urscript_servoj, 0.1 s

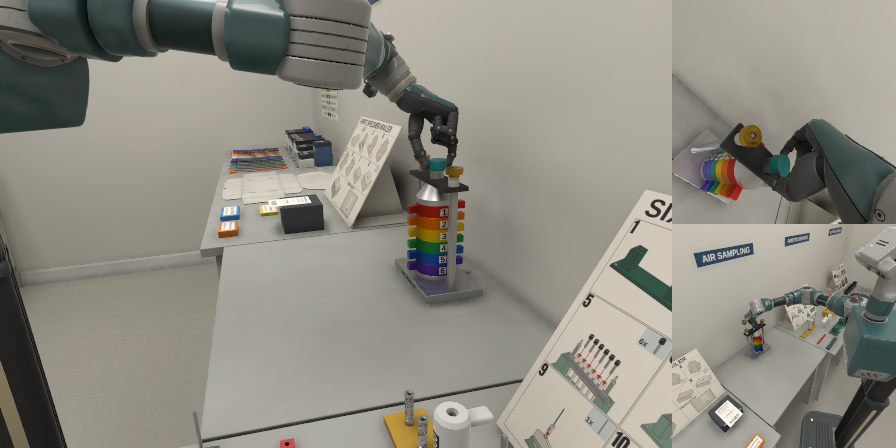R joints 74 49 -78 92 38 -92 61, 613 -305 239, -16 -30 -94, 89 -45 0, 17, tips 15 24 124, 15 67 125, 6 45 63, -10 43 56, -22 42 51. Torso joints 752. Base. Camera -11 -833 388, 56 77 -31, 80 -60 -5
servoj([1.2922, 0.8541, -1.3595, 1.6096, 0.6690, -1.6107, 1.0639])
rq_move(211)
set_thumb([0.015, 0.024, 0.124])
set_index([0.015, 0.067, 0.125])
set_middle([0.006, 0.045, 0.063])
set_ring([-0.010, 0.043, 0.056])
set_little([-0.022, 0.042, 0.051])
set_torso([0.752])
set_base([0.000, 0.000, 0.0000])

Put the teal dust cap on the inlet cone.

servoj([1.2835, 0.8520, -1.3613, 1.6060, 0.6632, -1.6031, 1.0682])
rq_move(251)
set_thumb([0.016, 0.031, 0.123])
set_index([0.016, 0.060, 0.124])
set_middle([0.007, 0.045, 0.063])
set_ring([-0.011, 0.043, 0.056])
set_little([-0.021, 0.042, 0.052])
set_base([0.000, 0.000, -0.0004])
